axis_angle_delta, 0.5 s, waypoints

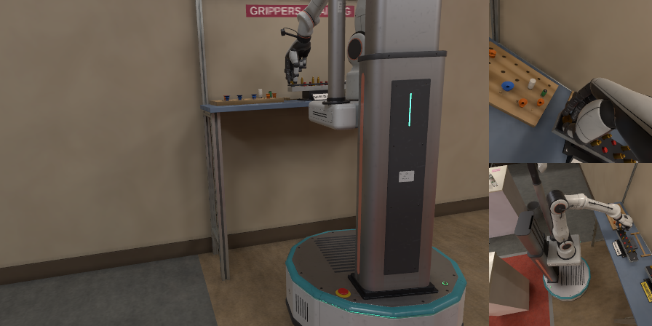R 543 163 954, 1 2 -100, 99 12 1, 13, tips 19 49 176, 35 83 178, 9 83 177, -14 58 83, -30 58 75. Base. Camera -1203 552 934, 97 -7 -21, -9 -100 -5

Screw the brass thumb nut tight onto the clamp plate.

position: 0.1 0.0 0.0; rotation: -0.04 -0.01 -1.00 21.4; gripper: 0.0; thumb: 0.8 3.8 -1.6; index: -0.5 -2.1 -0.8; middle: -0.1 -1.7 -0.8; ring: -0.1 0.2 -0.4; little: 0.0 0.1 -0.3
base: 0.0 0.0 0.0
